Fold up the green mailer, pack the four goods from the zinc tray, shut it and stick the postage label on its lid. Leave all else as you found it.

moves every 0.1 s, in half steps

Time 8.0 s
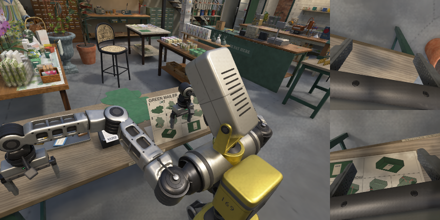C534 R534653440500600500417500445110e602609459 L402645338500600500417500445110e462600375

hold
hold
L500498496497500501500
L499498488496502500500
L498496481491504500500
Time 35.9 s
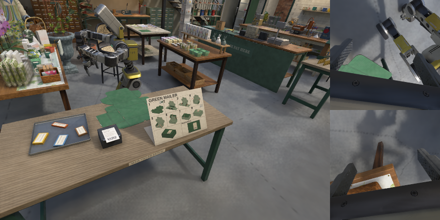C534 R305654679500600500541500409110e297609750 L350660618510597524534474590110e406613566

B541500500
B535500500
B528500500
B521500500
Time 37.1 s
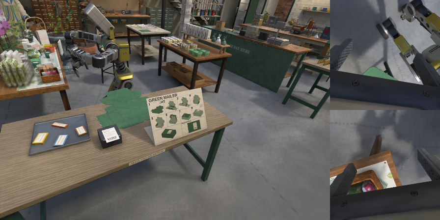C534 R288653671500600500541500409110e280609742 L333660610509597524535474590110e389613558

B528500500
B542500500
B550500500
B549500500
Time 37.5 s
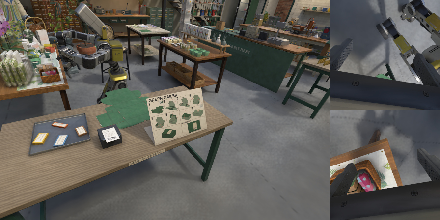C534 R271654664500600500541500409110e265609736 L316660603509597524534474590110e374613552

B539500500
B524500500
hold
B500500504
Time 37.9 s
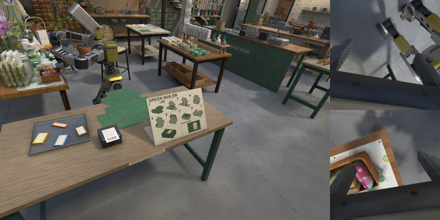C534 R262654660500600500541500409110e254609731 L308660599510596524534474590110e363613547

B499500510
B502500516
B505500522
B506500528
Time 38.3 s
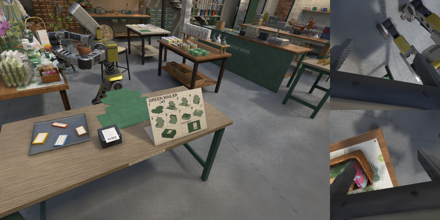C534 R263653654500600500546500411110e252609726 L311660596508597525529474592110e369613547

R501500498 B507500534
B508500539
L501500498 B509500544
B510501549
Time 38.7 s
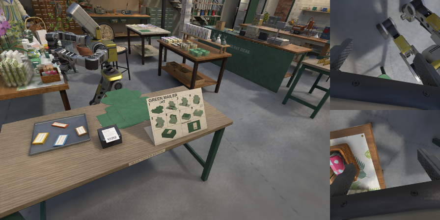C534 R263654641500600500556500417110e244609711 L319660589505597526518474595110e381613547

B511501554
B511501559
B512500563
L502500501 B513501567
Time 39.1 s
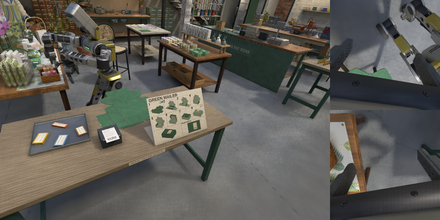C534 R267653621500600500570500429110e235609688 L331660580500597526501474597110e399613550

B514501571
R501500498 B514501574
B515501577
B515501579
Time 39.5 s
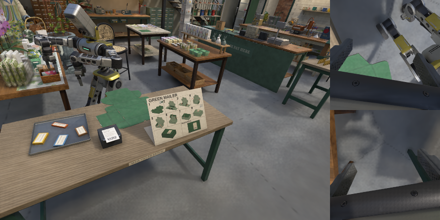C534 R277653597500600500585500447110e231609656 L349660572494597525479474594110e421613558

B516501581
B516501583
B516501585
B516501585
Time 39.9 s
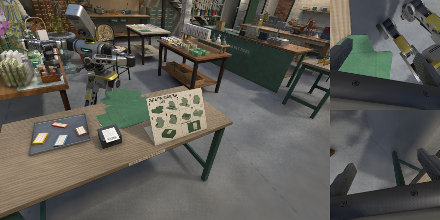C534 R293654575500600500595500470110e234609620 L369660568488597523456474586110e443613572

B517502586
B517502586
B517501586
B516501585
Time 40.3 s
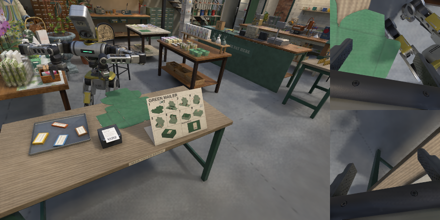C534 R316653556500600500600500495110e247609585 L391660569482597519435474572110e461613593

R500500500 B516501583
B516501582
B516501580
B515501578
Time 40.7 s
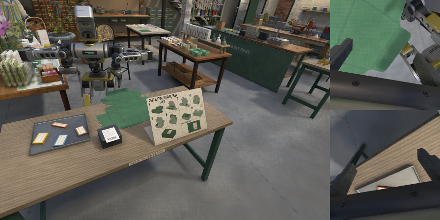C534 R341654545500600500598500520110e267609556 L410660576478597515420474554110e472613616

B514501575
B514501572
B513501568
B512501564
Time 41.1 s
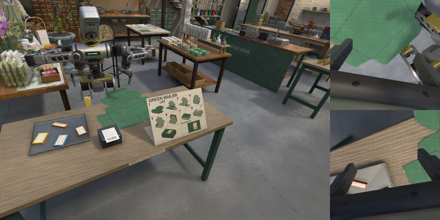C534 R364654540500600500592500540110e291609535 L426660586476597510410474535110e478613638

B512501560
B511500555
R498500499 B510500551
B509500546
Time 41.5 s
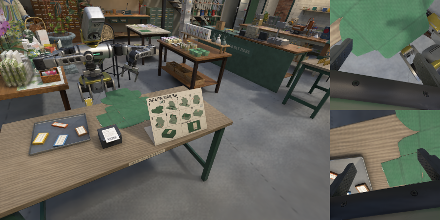C534 R382654540500600500584500554110e311609523 L436660595474597506406474520110e479613656

B508501541
B507501535
B506500530
L498500499 B504500524
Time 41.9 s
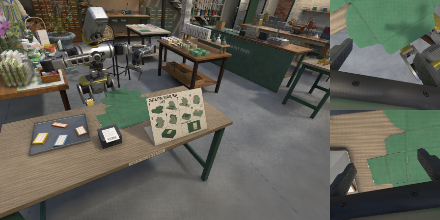C534 R394653542500600500578500563110e326609517 L441660601474597503404474511110e478613667

B503500518
R498500499 L499500497 B502500512
R498500499 L501500498 B501500506
hold
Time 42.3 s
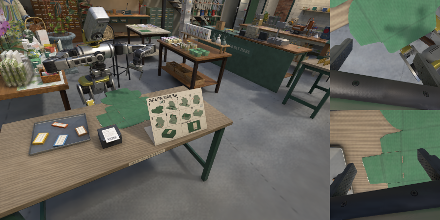C534 R397654542500600500576500565110e331609515 L443660603474597502404474508110e477613671

hold
hold
hold
R500504500 L500504500
R500518500e500518500 L500518500e500518500
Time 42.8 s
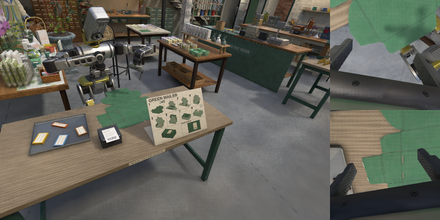C534 R397654543500600500576500565110e331609515 L443661603474597502404474508110e477614671

R500534500e500534500 L500534500e500534500
R500548500e500544500 L500546500e500544500
R500550500e500546500 L500550500e500546500
R500548500e500546500 L500550500e500546500
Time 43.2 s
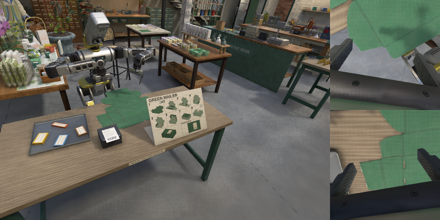C534 R397665543500600500576500565110e331618515 L443671603474597502404474508110e477622671

R500546500e500546500 L500546500e500544500
R500542500e500544500 L500542500e500544500
R500542500e500544500 L500542500e500544500
R501534498e500538500 L500536500e500540500
